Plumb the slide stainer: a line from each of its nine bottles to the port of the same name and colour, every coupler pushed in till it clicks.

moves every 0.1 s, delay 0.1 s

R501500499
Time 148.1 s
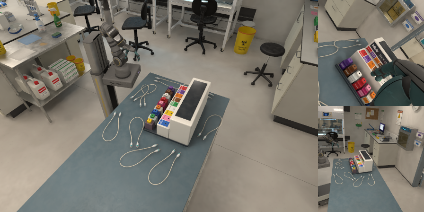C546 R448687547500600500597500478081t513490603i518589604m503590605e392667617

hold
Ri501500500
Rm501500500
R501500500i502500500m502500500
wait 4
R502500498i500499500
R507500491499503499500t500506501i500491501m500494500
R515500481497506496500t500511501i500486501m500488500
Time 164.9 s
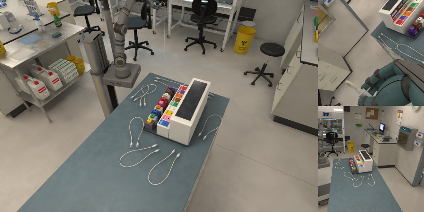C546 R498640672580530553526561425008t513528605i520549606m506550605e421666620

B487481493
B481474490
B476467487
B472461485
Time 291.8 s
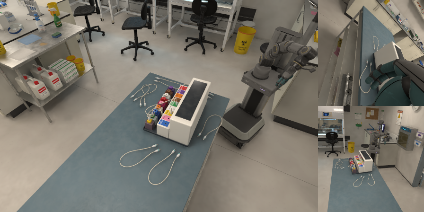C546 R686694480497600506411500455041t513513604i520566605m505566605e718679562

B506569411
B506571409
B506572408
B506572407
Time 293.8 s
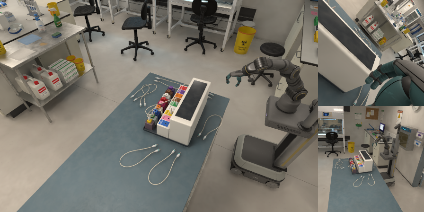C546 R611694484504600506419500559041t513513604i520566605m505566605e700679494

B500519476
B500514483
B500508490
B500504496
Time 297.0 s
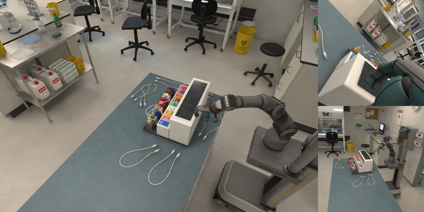C546 R553697416504600506424500565041t513513604i520566605m505566605e642679419

R469574490
R468577489
R467578489500499500500
R467579488
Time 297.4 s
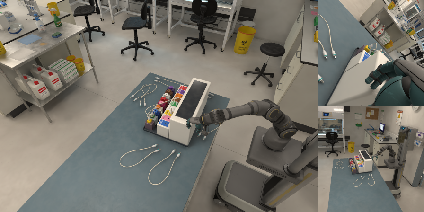C546 R543721412505600506424500565041t513513604i520566605m505566605e636685418

R468579489
R469575489499499501500
R472569490
R478554493
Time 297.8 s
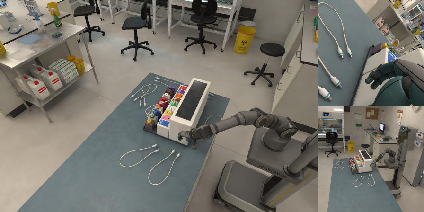C546 R532746408505600506424500565041t513513604i520566605m505566605e627699415

R485538495
R492521498
hold
hold
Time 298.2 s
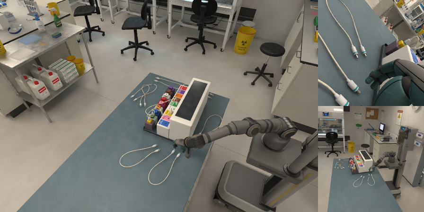C546 R526761406505600505423500564041t513513604i520566605m505566605e621713411

hold
hold
R500503500t500505500i500495500m500495500
R500508499500499500500m500490500
R499517497i500495500m500495500
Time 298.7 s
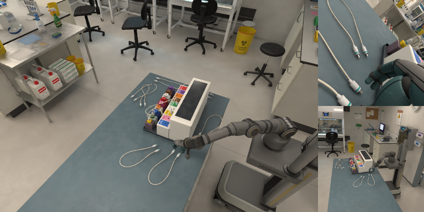C546 R526763406504600505423500564036t513515604i520563605m505563605e621714411

R500523497t500504500i500495500m500495500
R500525497500499500500t500504500i500495500
R500523499t500504500
R500521500t500501500i500499500
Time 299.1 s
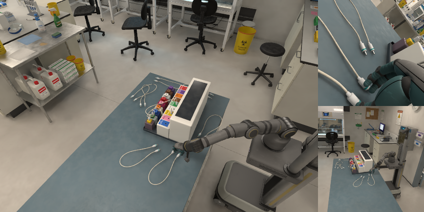C546 R526769405505600505423500563026t513519604i520558605m505557605e621717411

R500519501t500506499i499497500m500496499
R500515501t500501500i500499500m500499500
R501512501t500507498i500497499m500497499
Rt500499500i500501500m500502500
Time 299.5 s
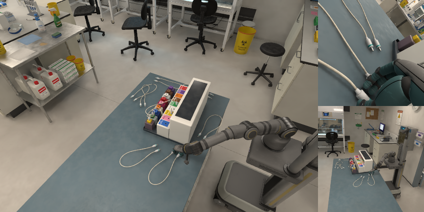C546 R525776405504600505422500563019t513523604i520555605m505555605e620719411

hold
Rm500502501
hold
Ri501503501
hold
R500501501t500504501i500497501m500495500
hold
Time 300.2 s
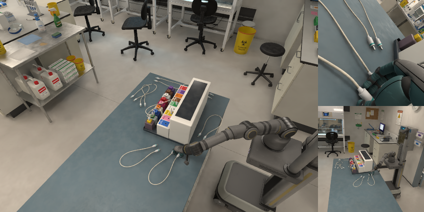C546 R526777405504600505422500563021t513523604i520555605m505556605e620719411

R501502501t500504500i500495500m500495500
Rt500506500i500493500m500495500
Rt500506500m500495500
R501503500t500500499i500492499m500499499
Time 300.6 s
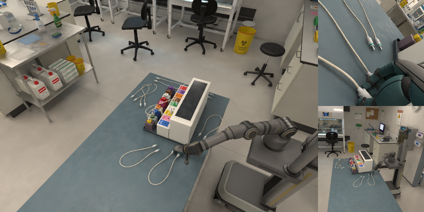C546 R525776405504600505422500563012t513527605i520551606m505551606e620719411

Rt500507498i499495498m500497498
Rt501514495i498494497m500494497
Rt502520493i498493497m500492497
Ri498492497
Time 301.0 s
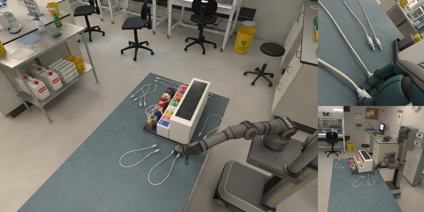C546 R525776405504600505422499563010t513526605i521549606m505550605e620719411

R501502500t502517494i498491497
R501498500m499492496
R501492501
R501480501
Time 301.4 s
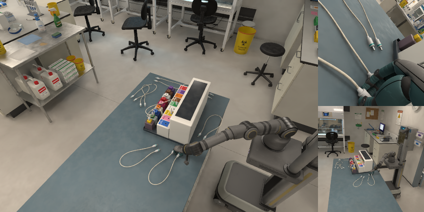C546 R525777405504600505422500563009t513528604i520549606m506549605e620719411

R501468501
R503459501
R505452501
R509446502e509469500
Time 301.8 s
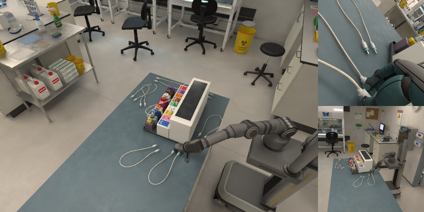C546 R525769405504600505422500563009t513528604i520549606m505549605e621716411

R513439502
R518434503
R520430503
R518430503499502504500
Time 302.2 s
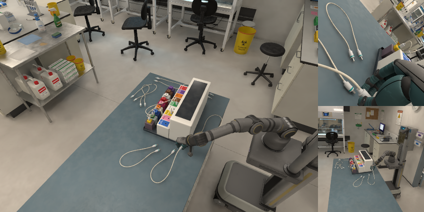C546 R529751405504600505422500563009t513528604i520549606m505549605e624705412

R512431501498504508500
R501435498495508516500
R492437495492511523500
R484438494490513529500
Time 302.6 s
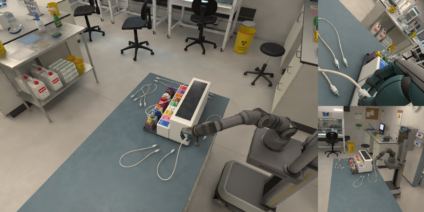C546 R533731405499600504424497565009t513528604i520549606m505549605e630694413

R481438495488513533500
R481437496487512535500
R482435497486511535500
R485433497486510536500
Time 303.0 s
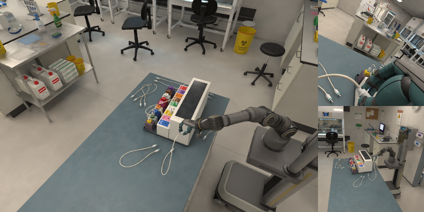C546 R526709403464593494439481577009t513528604i520549606m505549605e633690412

R487432498485508536500
R489431498485506536500
R492430499485503536500e513488496
R494429498485501536500e513488496
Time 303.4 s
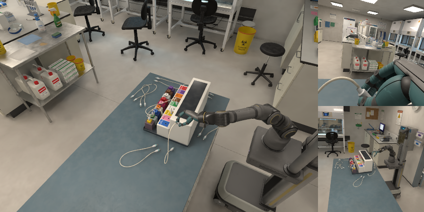C546 R521690402434574487454474585009t513528605i520549606m505549605e637686412

R497429498484498536500e513489497
R500429497484495536500
R503431496485492535500
R506434493486489533500
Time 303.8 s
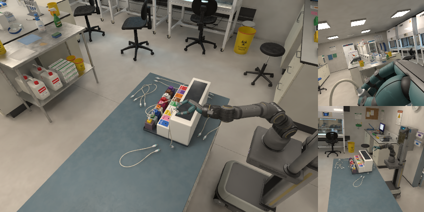C546 R518663400409535477466473590009t513528605i520549606m505549605e641682411

R510438491487487530500
R517442489487487525500
R526444488486489520500
R538443490483494516500
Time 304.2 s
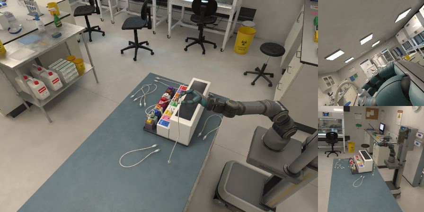C546 R521642397407499462464475590009t513528605i520549606m505549605e644680411

R548442491480498512500
R557444494476502508500
R562448497474503505500
R567455503471505502500
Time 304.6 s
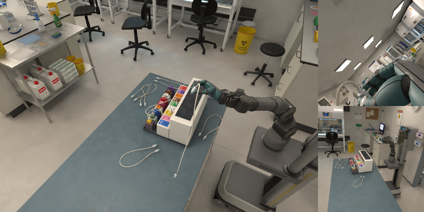C546 R534623393411477461463488592009t513528605i520549606m505549605e651675411

R570463508469506500500
R571477514468508496500
R568492519467510491500
R560511523468513486500
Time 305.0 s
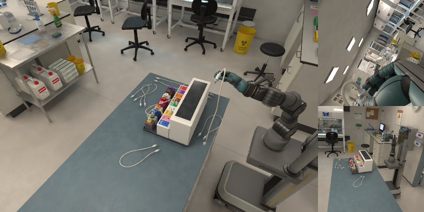C546 R556610395409466476468518593008t513528605i520549606m505549605e662670412

R550527527471516482500
R539542529475520479500
R529553530480522477500
R520559530484524476500
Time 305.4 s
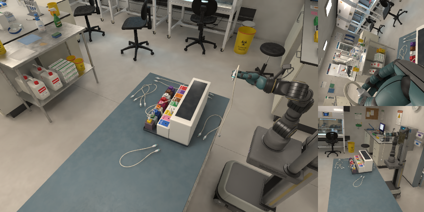C546 R572614402403474497484548586008t513528604i520549606m505549605e669667414

R513559529489525476500
R508549525493521480500
R504536519496516485500
R502521512497510491500
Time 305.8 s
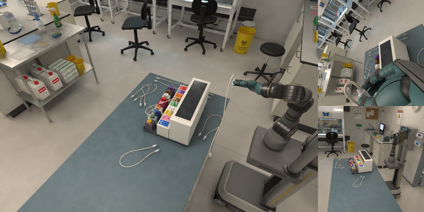C546 R579635413404503527523562575008t513528605i520549606m505549605e668667413

hold
hold
hold
hold
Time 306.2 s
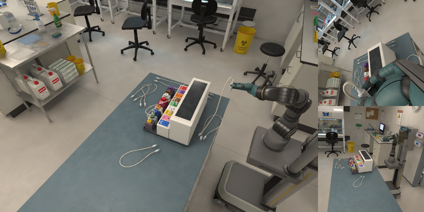C546 R580640415407511535534561571008t513528605i520549606m505549605e666668413

hold
hold
B500497500
B499489500
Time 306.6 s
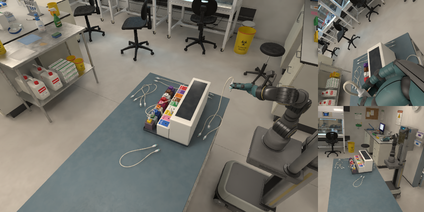C546 R580641415407512535535561571008t513528605i520549606m505549605e666668413

B497477501
R502499504 B495464501
B494453501
B494444501
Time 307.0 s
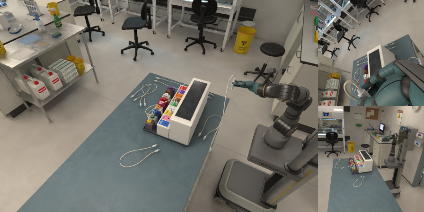C546 R584641421407512535535561571008t513528605i520549606m505549605e671668419

B493437501
B492432501
B492429502
B492428502
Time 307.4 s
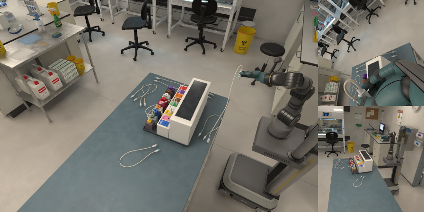C546 R599641441407512535534561571008t513528605i520549606m505549605e685668438

B492429502
B492432501
B493438501
B493446501
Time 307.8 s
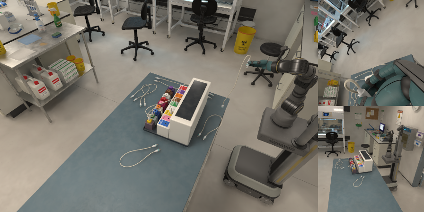C546 R616640463407512534534562571008t513528605i520549606m505549605e702668461

B495456501
B496466501
B498478501
B498490501
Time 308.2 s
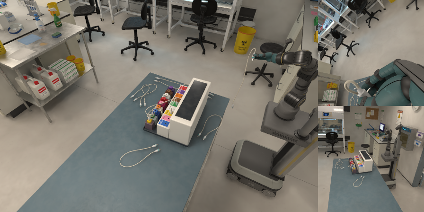C546 R627640478407511534534562571008t513528605i520549606m505549605e713668476

B500495503
B500493509
B501487517
B500481525
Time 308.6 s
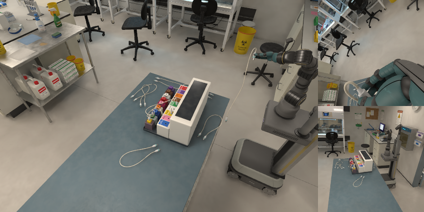C546 R628641479406512533533561572008t513528605i520549606m505549605e715668479

B501475532
B501469539
B501463546
B502458552
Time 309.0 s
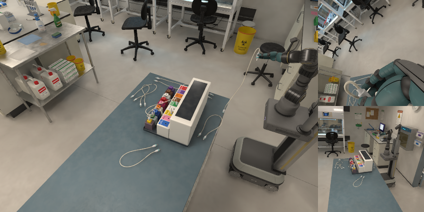C546 R632640478404512527528561574008t513528605i520549606m505549605e719668485

B502454558
B503450564
B503446570
B504441575
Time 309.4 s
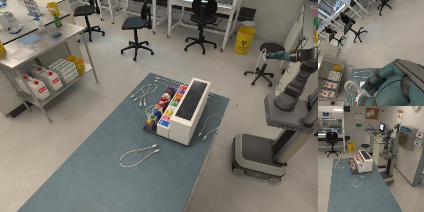C546 R641641477401512512517561577008t513528605i520549606m505549605e727668497

B505438579
B505435582
B505433586
B505431589
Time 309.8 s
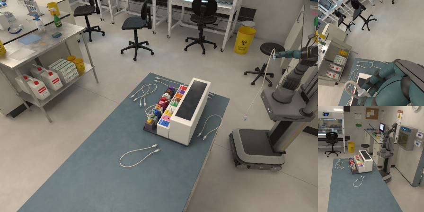C546 R654640477401511492501561579008t513528605i520549606m505549605e733668515

B506429591
B506428592
B506427593
B506427593
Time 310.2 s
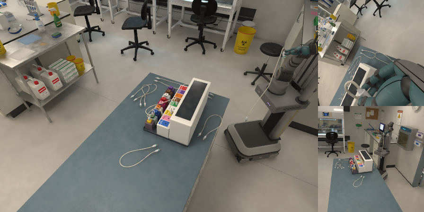C546 R670640481407512465479561576008t513528605i520549606m505549605e736668537

B506427592
B506428591
B506429590
B506431588
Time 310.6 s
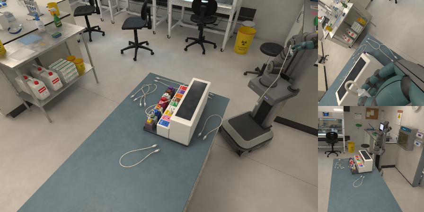C546 R682640488417511445463561569008t513528605i520549606m505549605e733668559

B506433586
B505436582
B504439578
B504443573
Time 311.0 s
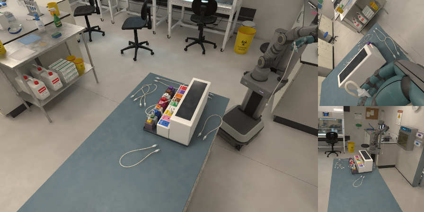C546 R693640499435511425445561557008t513528605i520549606m505549605e725668579

B504447568
B503451563
B502455557
B502460551
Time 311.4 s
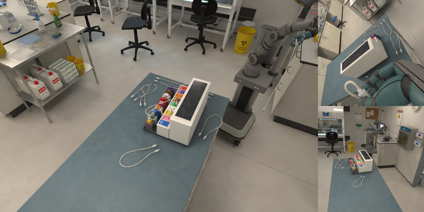C546 R699640509450512414436561545008t513528605i520549606m505549605e716668593

B501465544
B501471537
B500476530
B501482523
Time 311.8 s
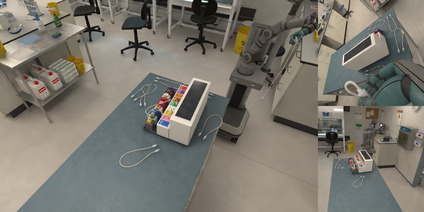C546 R702640516462512408430562537008t513528605i520549606m505549605e708668602

B500488515
B500494508
B500496502
B500494500
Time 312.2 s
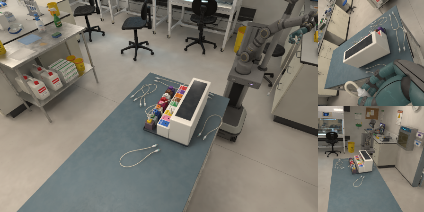C546 R703640518466512407429562534008t513528605i520549606m505549605e705668605

B500487500
B500480501
B500473500
B500466500
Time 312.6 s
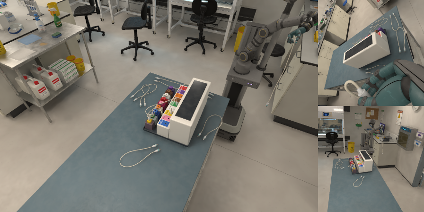C546 R700641520466512407428561533008t513528605i520549606m505549605e701668607

B500460500
B500454501
B500449501
B500444501
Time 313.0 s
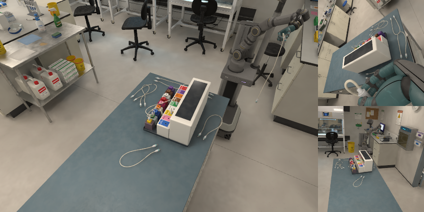C546 R686640528466512407429561533008t513528605i520549606m505549605e687668614

B500439501
B500435501
B500431502
B500428502
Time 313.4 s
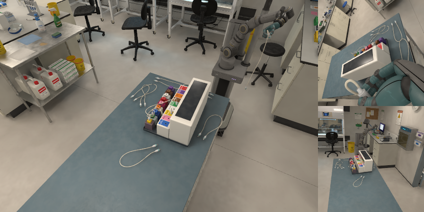C546 R669641537467512406428561533008t513528605i520549606m505549605e667668626

B500424501
B500422501
B501421501
B501420502
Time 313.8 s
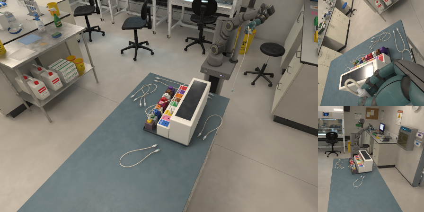C546 R641641553467512406428561533008t513528605i520549606m505549605e641668640

B500419501
B500419501
B500419501
B500421502
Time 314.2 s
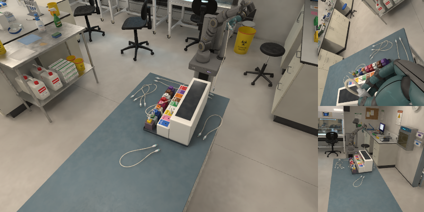C546 R616641566467512406428561533008t513528605i520549606m505549605e613668655

B500422502
B500425501
B500427501
B500431501
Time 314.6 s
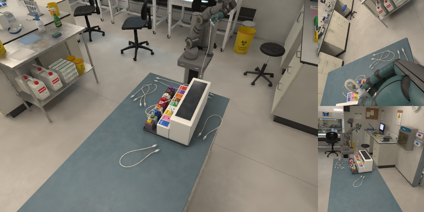C546 R586640583468512406428561532008t513528605i520549606m505549605e586668669

B500435501
B500440501
B500444501
B500449501
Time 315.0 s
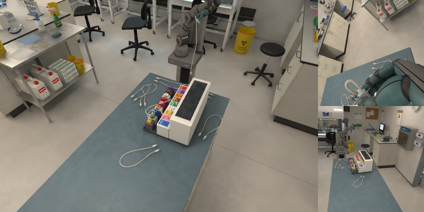C546 R565640594468512406428562532008t513528605i520549606m505549605e563668682

B500455501
B500461501
B500467501
B500474500
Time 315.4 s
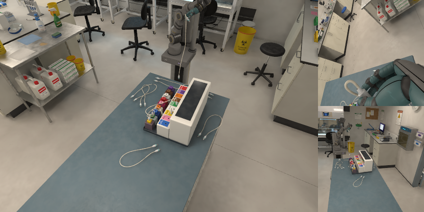C546 R547640604468512406428562532008t513528605i520549606m505549605e547668690

B500480500
B500487500
B500493501
B500497503
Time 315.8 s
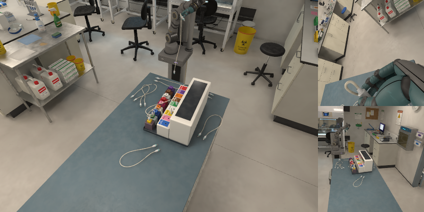C546 R539640608468512406428562532008t513528605i520549606m505549605e539668694

B500494508
B500488515
B501481523
B501476530
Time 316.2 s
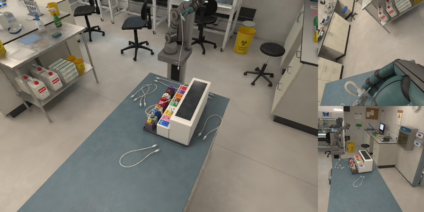C546 R540641609470512405427561530008t513528605i520549606m505549605e537668696

B501470537
B501465544
B502459551
B502455558
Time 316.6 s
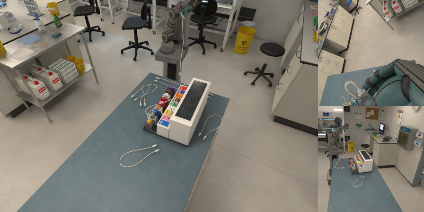C546 R541641615479512403425561523008t513528605i520549606m505549605e530668701

B503450564
B503446569
B504442573
B504439577
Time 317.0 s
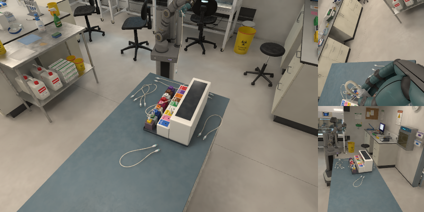C546 R542640625496512401422561510008t513528605i520549606m505549605e516668708

B505436582
B505433585
B506431588
B506429590
